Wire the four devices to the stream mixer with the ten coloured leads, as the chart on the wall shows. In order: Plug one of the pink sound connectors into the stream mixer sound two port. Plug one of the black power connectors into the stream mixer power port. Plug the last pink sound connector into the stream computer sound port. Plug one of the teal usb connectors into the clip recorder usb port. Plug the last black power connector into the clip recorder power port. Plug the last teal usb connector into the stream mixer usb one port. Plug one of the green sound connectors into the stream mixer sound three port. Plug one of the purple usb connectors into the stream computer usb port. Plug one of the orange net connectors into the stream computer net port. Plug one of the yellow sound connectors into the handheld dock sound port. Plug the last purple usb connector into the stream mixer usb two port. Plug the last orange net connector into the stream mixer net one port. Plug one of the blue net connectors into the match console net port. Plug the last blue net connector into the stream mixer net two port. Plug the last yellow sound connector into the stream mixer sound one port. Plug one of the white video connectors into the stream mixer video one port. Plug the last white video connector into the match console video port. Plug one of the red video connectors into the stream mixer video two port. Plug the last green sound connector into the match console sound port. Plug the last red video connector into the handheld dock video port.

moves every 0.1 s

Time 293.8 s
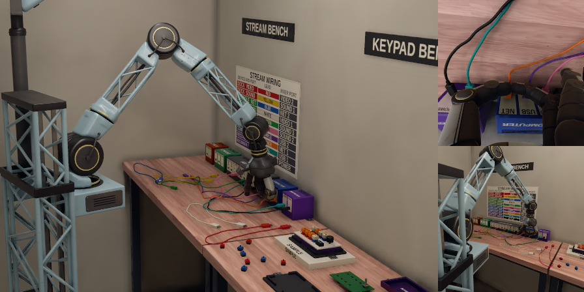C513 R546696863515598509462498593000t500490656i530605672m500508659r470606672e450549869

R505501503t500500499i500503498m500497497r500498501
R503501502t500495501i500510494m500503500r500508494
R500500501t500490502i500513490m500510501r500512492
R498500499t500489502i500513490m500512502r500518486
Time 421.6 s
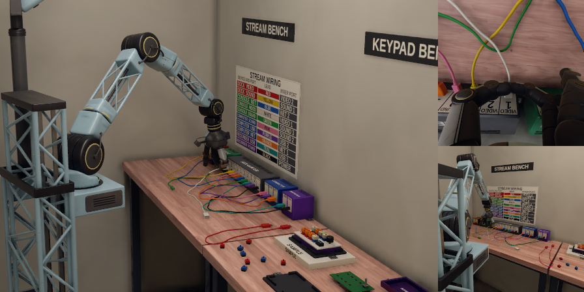C513 R504696975515599508462499592000t500489657i530603673m500507660r470608670e427559905

Ri500495502r500498501
Ri500496502r500499501
Ri500496502
R511500503i500497501r500505497
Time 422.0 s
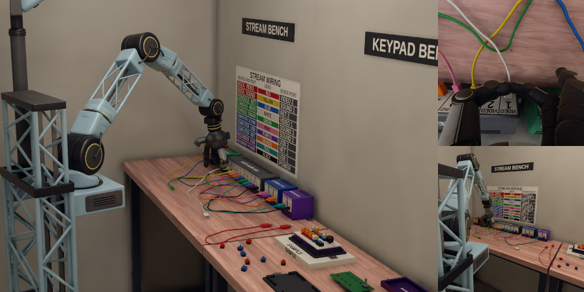C513 R504696975515599508462499592000t500489657i530597675m500507660r470605672e427559905

R509500502t500501499i500505497m500496497r500505496
R507500501t500496500i500517490m500503499r500512491
R505499500t500493501i500522487m500508500r500510493
R503499499t500493502m500508501r500515488
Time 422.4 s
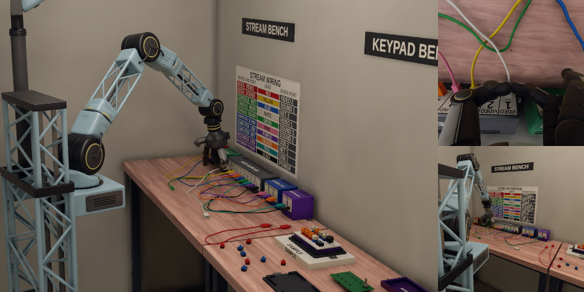C513 R504696975515599508462498592000t500488656i530610668m500510659r470615665e427559905

R501499498t500492503i500514489
R499499498t500493503
R497497498t500494502
R497494499t500497501
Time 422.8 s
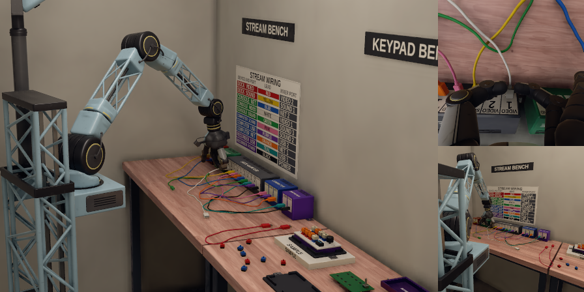C513 R504695974515599508462498592012t500480658i530623658m500516660r470625657e426558904

R497487498499500501500t500501500
R499481496498500503500t500501500m500502500e497494495
R500479489497500507500t500497500m500505500e503495493
R500482481495502510500t500493500m500508500e509497491
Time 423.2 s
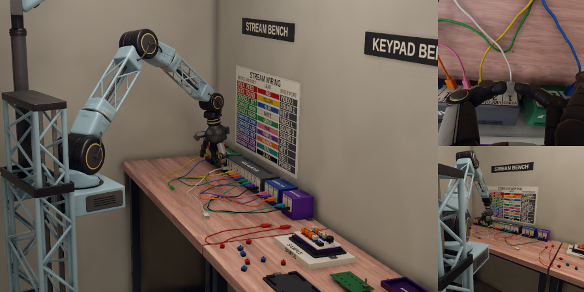C513 R503690973513599507462499592013t500480658i530624657m500517660r470625657e425555902

R499488466495509510500
R497491454496517508500
R495494445498523505500
R495498442499525503500
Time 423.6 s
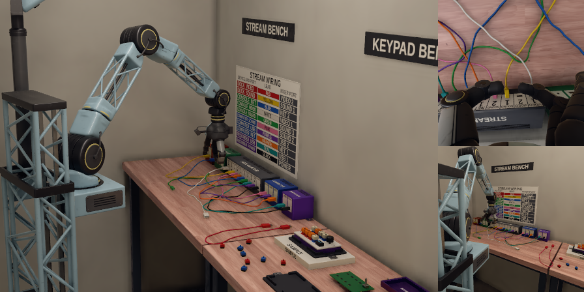C513 R501685955501600500482500598027t500474658i530624657m500524660r470625657e426550895

R494500442500526501500
R495500442500526500500
R495500442499525500500e487483481
R495500442499525501500e488485483
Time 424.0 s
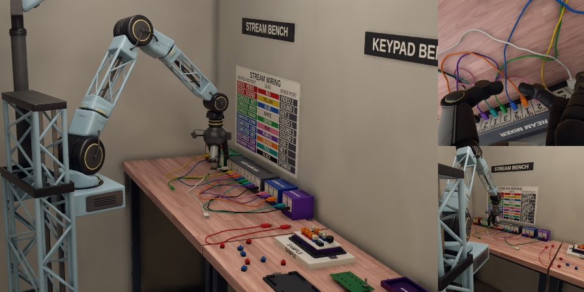C513 R499685931501600501519499598027t500474658i530624657m500524660r470625657e421541885

R495500443499526501500
R495500443499526501500
R494500443499525500500
R494500443499525500500
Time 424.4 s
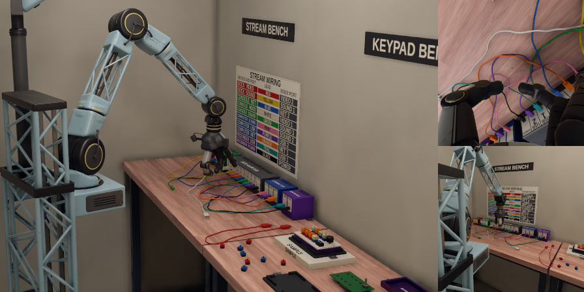C513 R496685908500600500553500585027t500474658i530624657m500524660r470625657e417536877

R494500442500526500500
R496500442500526501500
R496500442499525501500
R495500443499525501500
